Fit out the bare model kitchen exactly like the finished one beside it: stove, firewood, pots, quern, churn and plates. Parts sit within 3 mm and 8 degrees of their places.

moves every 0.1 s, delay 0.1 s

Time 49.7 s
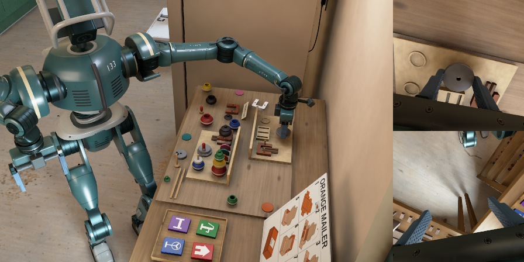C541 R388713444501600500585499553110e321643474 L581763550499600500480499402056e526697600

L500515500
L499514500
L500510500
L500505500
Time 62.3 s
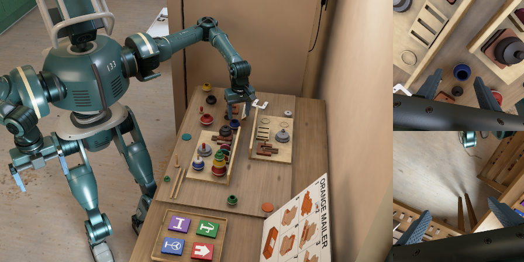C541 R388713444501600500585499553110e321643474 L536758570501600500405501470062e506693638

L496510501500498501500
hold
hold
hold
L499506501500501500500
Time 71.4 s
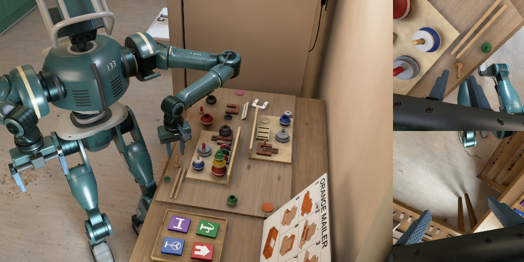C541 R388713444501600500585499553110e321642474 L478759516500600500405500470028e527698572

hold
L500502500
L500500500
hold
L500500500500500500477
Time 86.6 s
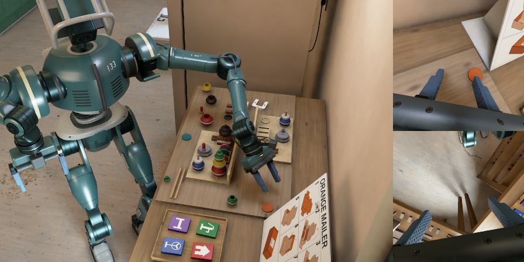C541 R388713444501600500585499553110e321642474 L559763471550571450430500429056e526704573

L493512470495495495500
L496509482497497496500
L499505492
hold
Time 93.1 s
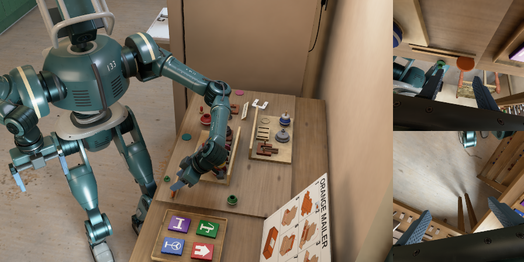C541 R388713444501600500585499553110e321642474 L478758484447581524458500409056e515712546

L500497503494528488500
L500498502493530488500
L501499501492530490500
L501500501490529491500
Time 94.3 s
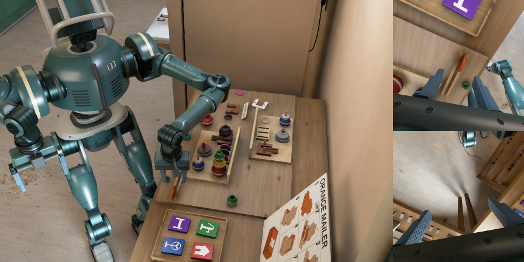C541 R388713444501600500585499553110e321642474 L477758483501600505401500510056e516704544

L498506499494512501500
hold
L500501500
L500500499500500500500
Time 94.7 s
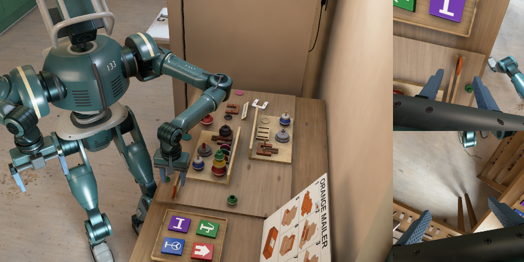C541 R388713444501600500585499553110e321642474 L477760483500600500402500521056e517705546

hold
L500501500500500500466
L499506497
L498513494
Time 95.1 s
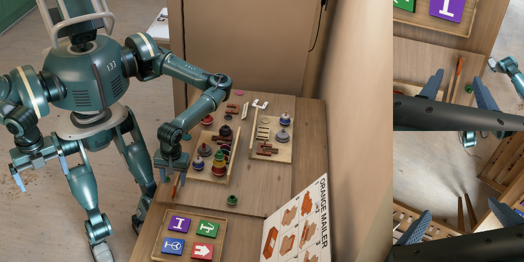C541 R388713444501600500585499553110e321642474 L477761482500600500402500521047e516706546

L499516495
L500514498
L500509500
hold
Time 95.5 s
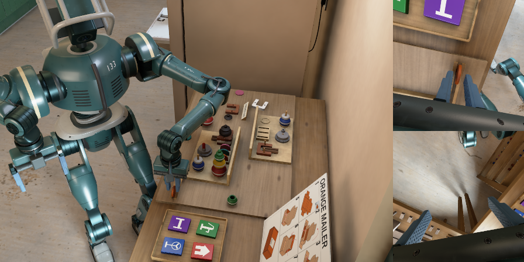C541 R388713444501600500585499553110e321642474 L476766481500600500402500521022e515708545

hold
hold
L500500500501499500478
hold
L500500500500500500500
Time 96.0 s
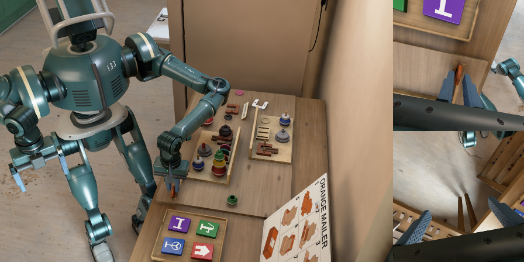C541 R388713444501600500585499553110e321642474 L476767481500600501402500521009e515708545

hold
hold
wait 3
L500491500
L501480501
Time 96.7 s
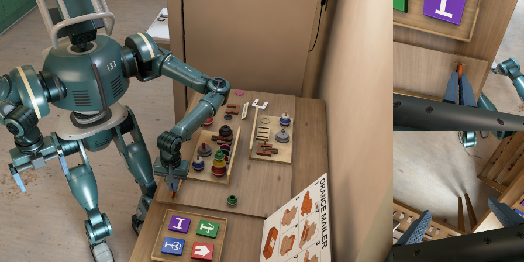C541 R388713444501600500585499553110e321642474 L477766481500600500402500521005e515708545

L505468505500498500500
L511461510500494500500
L520460519500489500500
L529465527501485500500
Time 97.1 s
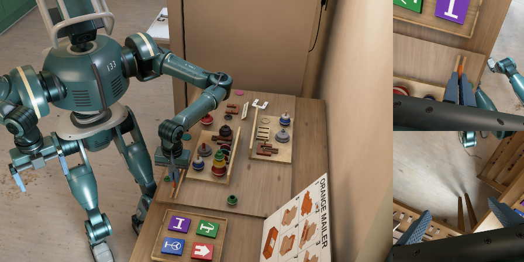C541 R388713444501600500585499553110e321642474 L480751484500600500401500515005e519701550

L535474533501483500500
L539482536500481500500
L541488538500479500500
L541492538501479500500
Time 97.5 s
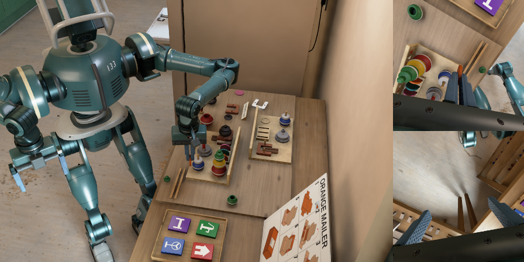C541 R388713444501600500585499553110e321642474 L496741499500600500401500487005e526697570

L541496538501479500500
L541499539500479500500e501495548
Re499502499 L541500539500479500500e498494548
L541501538500480500500
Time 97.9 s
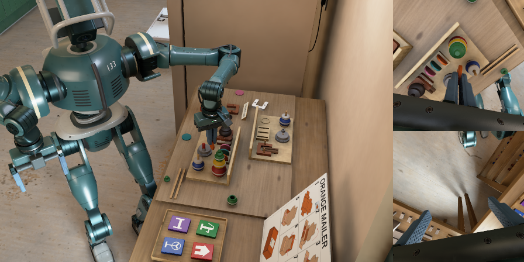C541 R388713444501600500585499553110e321642474 L514739516500600500410500456005e527695591

L541503537500480500500
L542504538500479500500
L542506539501479499500
L542506539501479499500
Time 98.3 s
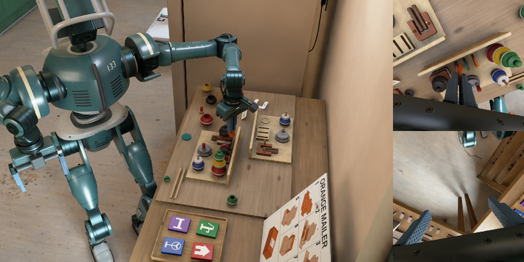C541 R388713444501600500585499553110e321643474 L535741534500600500431500428005e524695608

L541507538500479500500
L541509538500479500500
L540513538500480499500
L538516536500481499500
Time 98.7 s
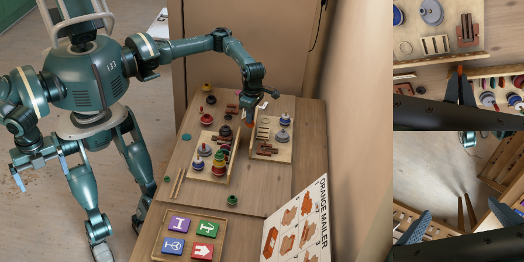C541 R388713444501600500585499553110e321643474 L553745551500600500457500410005e520694618

L535521532500482500500
L528525525500486500500
L517524516501491500500
L508518507500496499500
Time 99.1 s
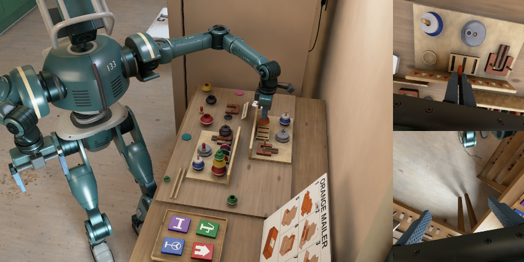C541 R388713444501600500585499553110e321643474 L565754562499600500477500403005e519694620

L502510502500499499500
hold
hold
hold
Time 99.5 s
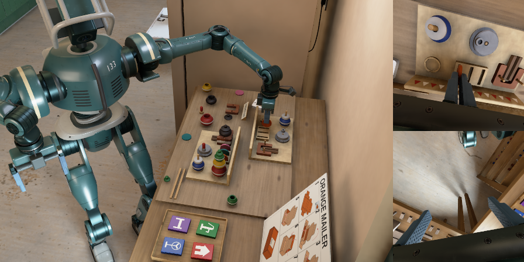C541 R388713444501600500585499553110e321643474 L566758563500600500479500402005e519694620

L498503500500499501500
L496507500499499501500
L495509500
L495508501
L497508500
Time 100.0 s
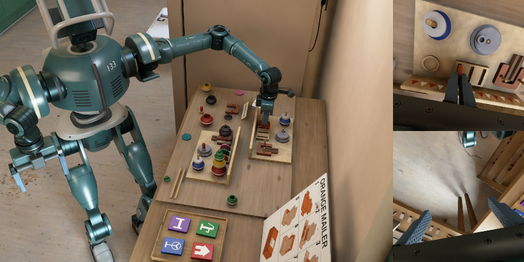C541 R388713444501600500585499553110e321643474 L565761563499600499480499402005e518694621

L499508500
hold
hold
hold
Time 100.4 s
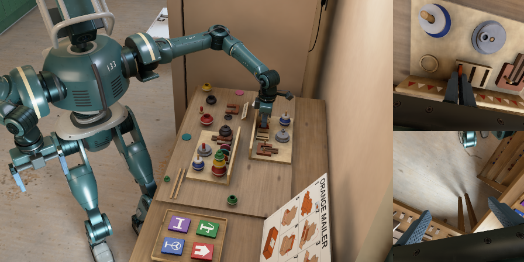C541 R388713444501600500585499553110e321643474 L564763563499600499480499402005e518695621

hold
L500501500500500500516
hold
hold
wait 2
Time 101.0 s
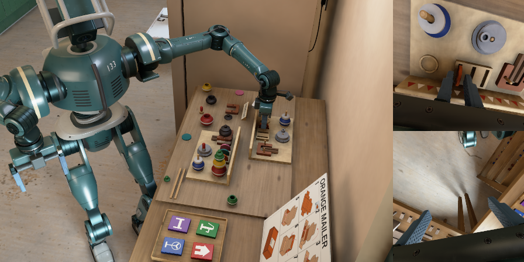C541 R388713444501600500585499553110e321643474 L564763563499600499480499402021e519695621

hold
L501491500500500500535
L499482500500501499500
L492479499499509497500
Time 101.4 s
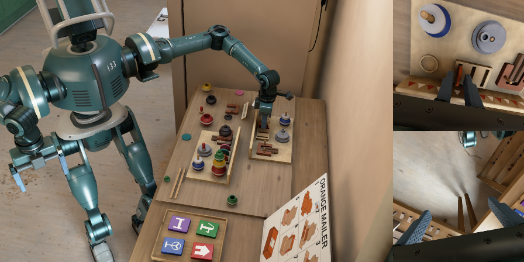C541 R388713444501600500585499553110e321643474 L564761563500600499479499402028e518694622

L484481498498518495500
L476486497497525493500
L472491496496530491500
L470495496495532491500e481495525
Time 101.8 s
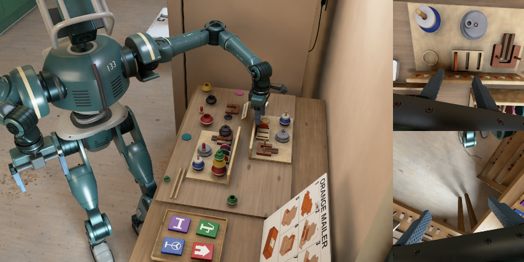C541 R388713444501600500585499553110e321643474 L556753562508600494451499413056e512691631

L469496495494532492500e480497524
L468496494492532494500e478497524
L467497494491533495500
L466498494491533495500
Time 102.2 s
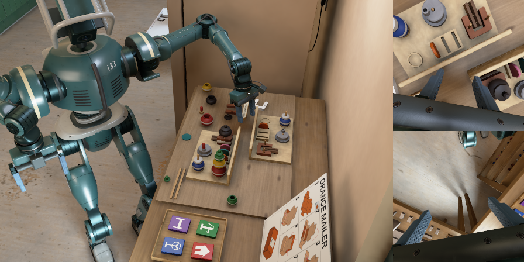C541 R388713444501600500585499553110e321643474 L542752560513597478415499447056e503689641

L467498494491532496500
L466499495490532498500
L465499495489533499500e481504514
L464499495489533500500e486507509
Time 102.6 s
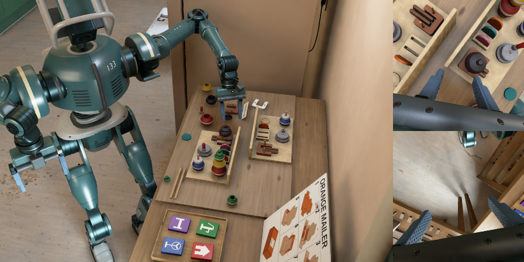C541 R388713444501600500585499553110e321643474 L525751558500591458400500499056e494689648

L464500496490533502500e491508506
L464501497490533503500
L463502497490533504500
L463503498491533505500
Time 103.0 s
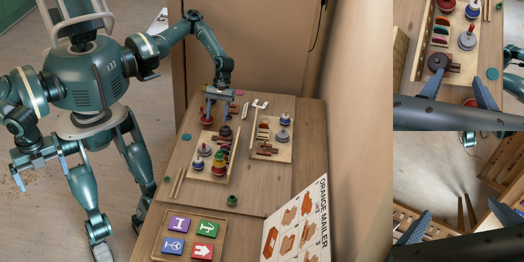C541 R388713444501600500585499553110e321643474 L509751556473583451412500547056e492692650

L463505499492533506500
L463509500492533507500
L463513501493532508500e524506483
Re500501499 L465520501495531508500e528506477
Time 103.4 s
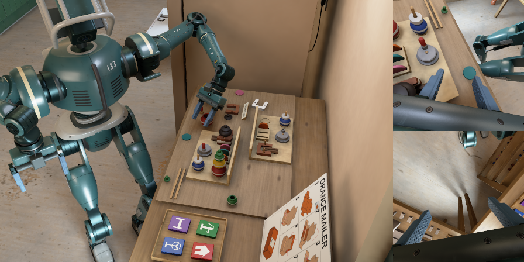C541 R388713444501600500585499553110e321643474 L495754556447574460440500580056e499693644

L471527501496527507500
L482526502498516505500
L492521502499507502500
L498511501
